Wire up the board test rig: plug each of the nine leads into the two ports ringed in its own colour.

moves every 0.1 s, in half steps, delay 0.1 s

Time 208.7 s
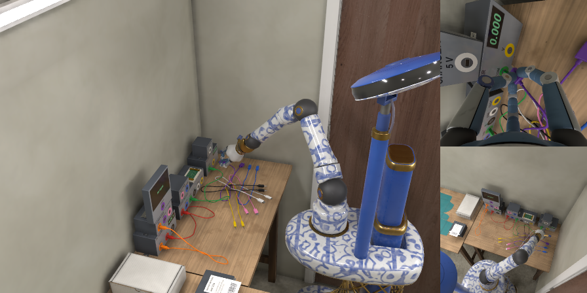C533 R493821718441569541557572461007t500498644i515506645m485506645e582724661

R481506491506460519500t500503499
R473510500505470515500m522495488
R470514503502480512500
R472512505
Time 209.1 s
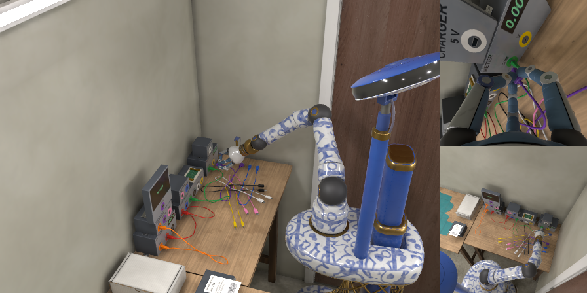C533 R488822715425561525558579480007t500498644i515506645m485506645e597738674

R483508505
R490502503
R494502502
Rt500502499
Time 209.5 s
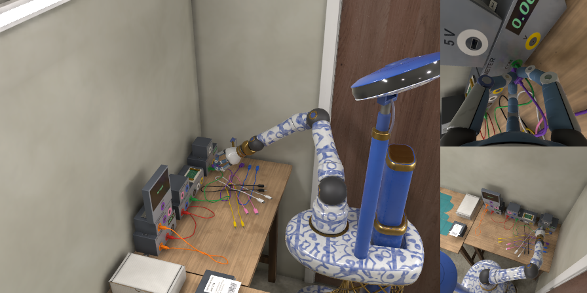C533 R484824716422559522556581483007t500498644i515506645m485506645e596744677

hold
hold
R498508501
R495514504501502497500i476496486
R495512504
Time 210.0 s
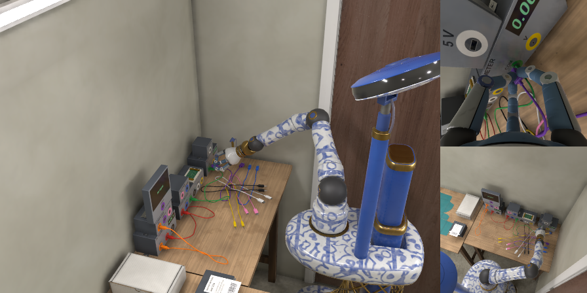C533 R484825716422559522556581483007t500498644i515506645m485506645e596744677

R497506503
R500504500m523496487
R500504500
hold
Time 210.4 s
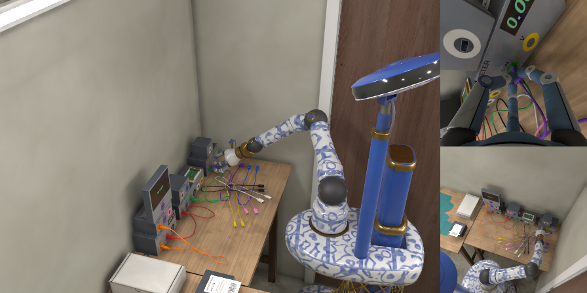C533 R483827717423559523557581483007t500498644i515506645m485507645e594745678

R500504500
hold
hold
R500504500501502504500t500501499i479497488m521497489
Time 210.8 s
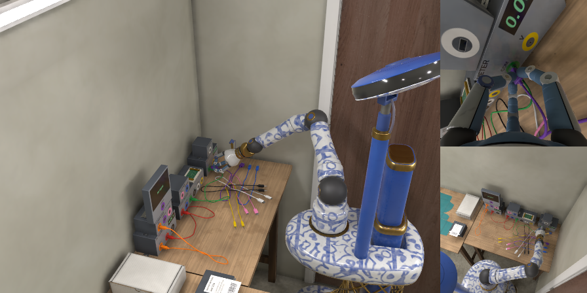C533 R483827717423559523557581483007t500497644i515506645m485507645e595745678

R500506500503504510500t500499501i483498492m516498493
R500508500504504513500i487499494m513499495
R500508500505504517500t500498501i489501496m510500496
R500510500506504519500t500498501i491502497m509500497
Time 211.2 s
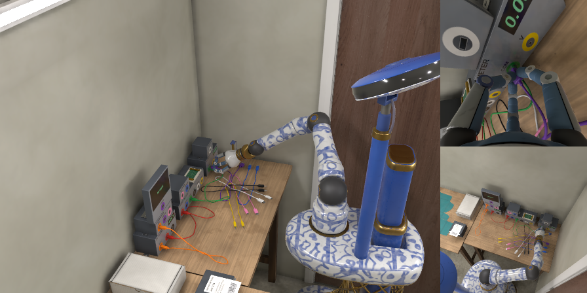C533 R483827717420554525552584483008t500496644i515505645m484507645e599751680

R501510502505504517500i494500498m506500498
R499510503504504511500t500501500i498501500m502500500
R499510503502502506500i500501500m501500500
R499510503t500500499i501502500m500501500
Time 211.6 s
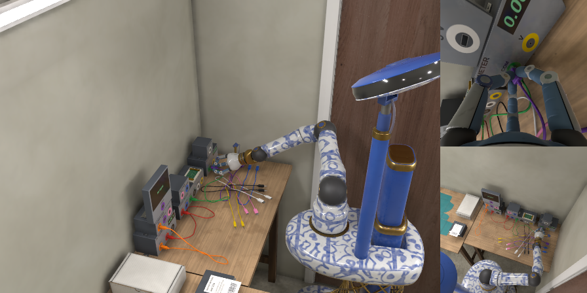C533 R483828716415544530542590486010t500494645i515504645m483507645e607763684

R499512503t500500499i502503500m499502499
R499512503t500499499i502503500m498502499
hold
Rt500501499m499501500
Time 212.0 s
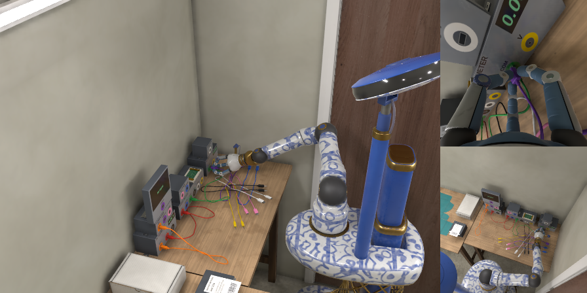C533 R483829716415543530541590486015t500491645i518506645m482508645e608766684

Rm501500500
Ri499499500m502499500
Rt500503499i498499500m503498500
Rt500497501i499503502m500502502
Ri497502502m502501502
Rt500501500i498502500m502501500
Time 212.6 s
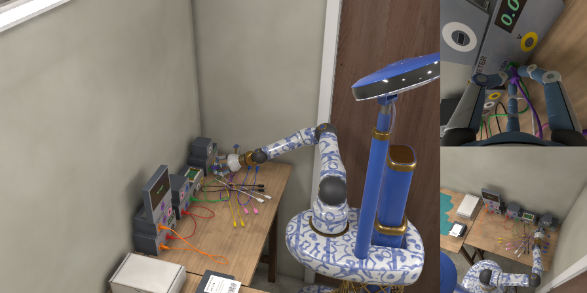C533 R483829716415543530541590486016t500490645i518507645m483508645e608766684

Rt500509496i490495494m510495494
Rt500515492i483491489m517490489
Rt500517491i481489488m519490488
Ri482490489m517491490
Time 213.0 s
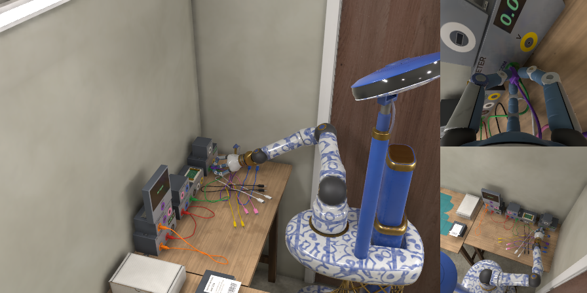C533 R483829717415543530541590486014t500489645i515508645m485508645e608766684

Rt500515492
hold
R501502502
R501500502
R501498502
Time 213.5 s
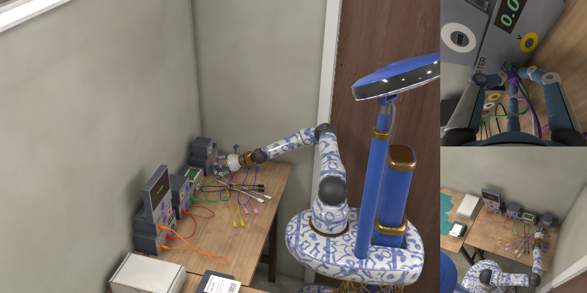C533 R483829717415543530541590486014t500490645i515509645m485508645e608766684

R500498500
R502498499
hold
hold
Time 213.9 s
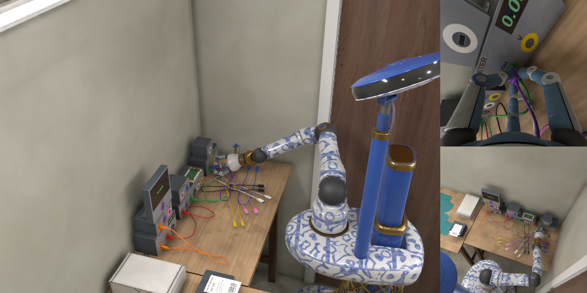C533 R483828717415543530541590486014t500490645i515509645m485508645e607765684

hold
R504486499
R510470497500502500500
R518452490501506502500
R523436486501508502500
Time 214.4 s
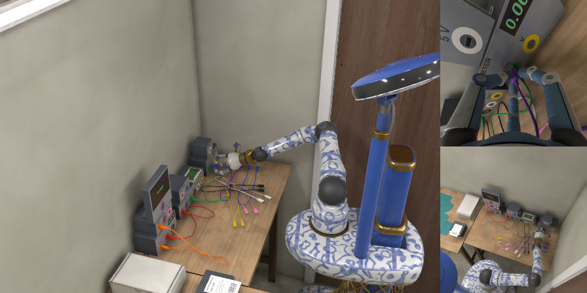C533 R484826716415543530541590486014t500490645i515509645m485509645e608763683

R522418483498506501500
R519408481496506499500
R514402479e503392449
R512402477497502499500i483489490e498394440
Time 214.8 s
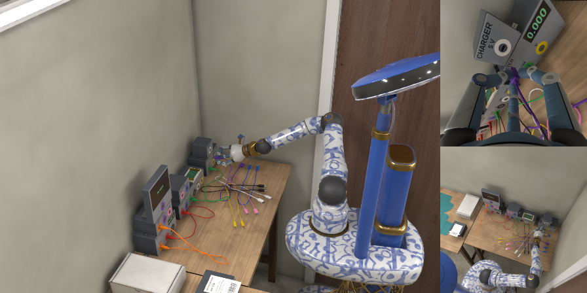C533 R489810713417543534539590482014t500490645i515509645m485509645e612747678

R509398476497502499500e498400434
R509400476497502499500
R509398474
R508400472
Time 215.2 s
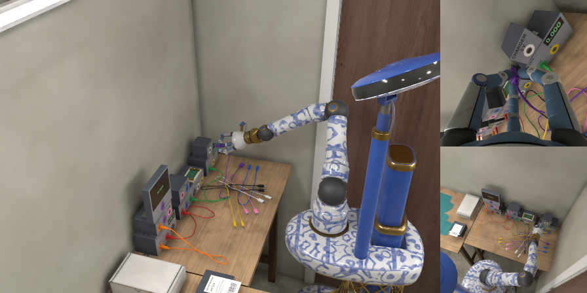C533 R491789708418544535540590480014t500490645i515509645m485509645e612726664

R506402473
R507402475
R505400475
R503400478501498502500
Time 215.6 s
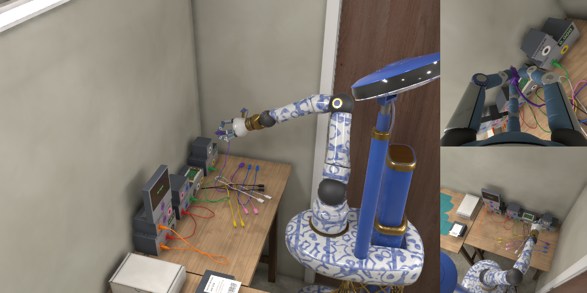C533 R493769703418545535540589480014t500490645i515509645m485509645e611711646

R505398482501496504500t500515491m516491491
R504398486502496506500
R503398489504498505500
R501398489504498507500e496484453
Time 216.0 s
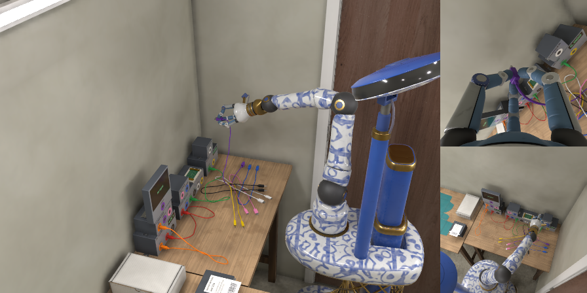C533 R493748699417543534539590481014t500490645i515509645m485509645e610702630

R501398491504498507500e499490465
R503398495502496508500e498492473
R501398496503496510500
R501398496506496511500
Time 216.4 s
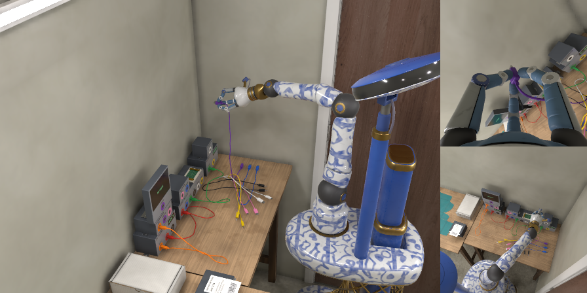C533 R494726697414539534536592484013t500490645i515509645m485509645e608699621

R501398497506496511500
R499398498505496509500
R499400498505498509500
R499400496505498509500
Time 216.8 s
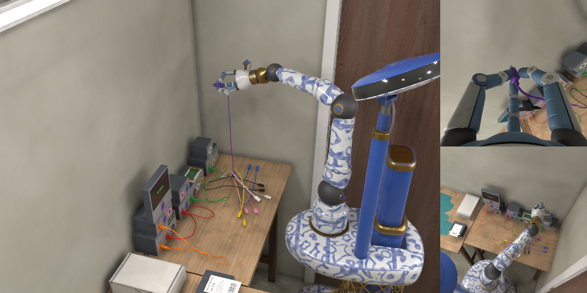C533 R494705696411532533530595488013t500490645i515509645m485509645e605698618

R499412498505496509500
R500422500502496508500
R501440502502498506500
R500454500502500506500
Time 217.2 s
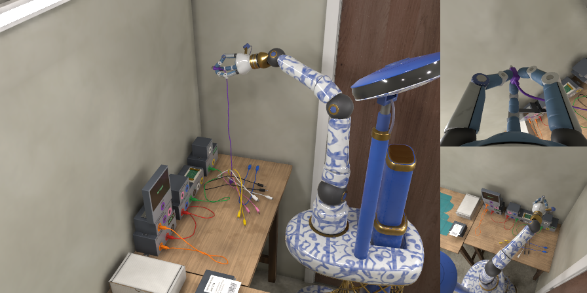C533 R494686695409527532525596491013t500490645i515509645m485509645e602698619

R497470499
R498478501
R500488500
hold
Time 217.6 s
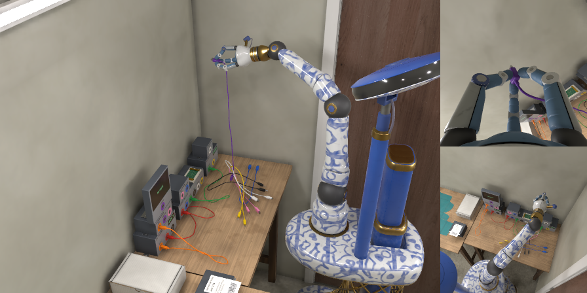C533 R493679695408524532523597492013t500490645i515509645m486509645e601699621

R500498500
hold
hold
hold
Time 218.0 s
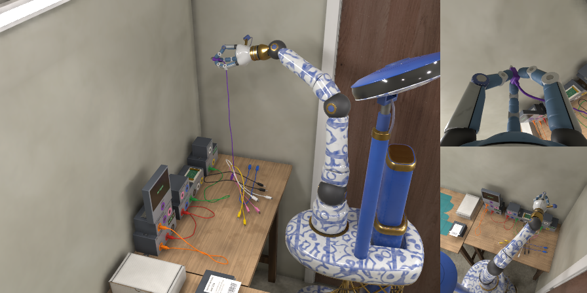C533 R493678695408524532523597492013t500490645i515509645m486509645e600699622

hold
hold
hold
hold
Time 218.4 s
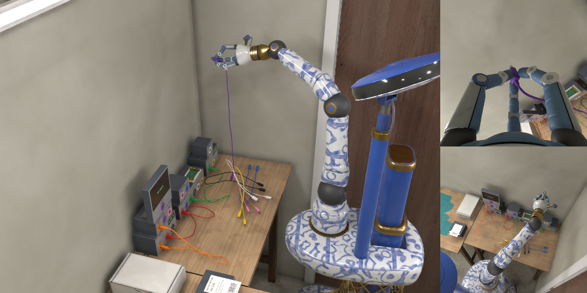C533 R493678695408524532523597492013t500490645i515509645m486509645e600699622

hold
Rt501515491m515490492
hold
hold
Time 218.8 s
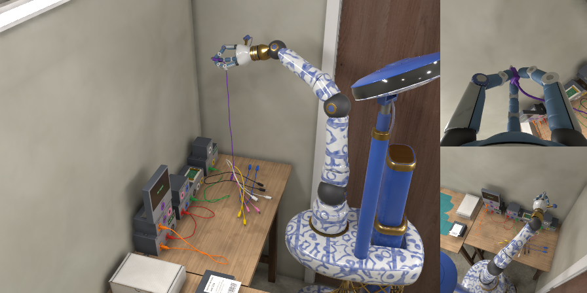C533 R493678695408524532523597492014t500490645i515509645m485509645e600699622

hold
R512518519
R523534541
R531542553e531510532
